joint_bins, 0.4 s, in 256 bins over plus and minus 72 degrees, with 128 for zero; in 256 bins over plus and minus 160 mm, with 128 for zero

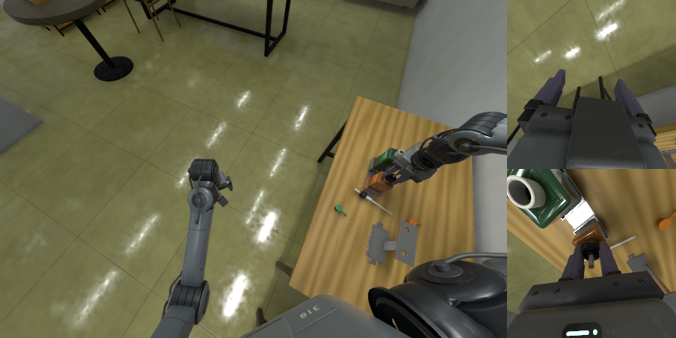R joints 10 121 -52 114 -42 13 -1, 239 -601 836, 0 0 -100, -97 -24 0, 30. L joints 17 -7 -28 98 5 -115 24, 462 31 768, 0 0 -100, 0 -100 0, 94. Torso joints 320. Camera 216 -23 1431, 39 -16 -91, -38 -92 0

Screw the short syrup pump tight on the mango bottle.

140 123 124 127 118 126 203 64 128 128 128 128 128 128 128 255 128
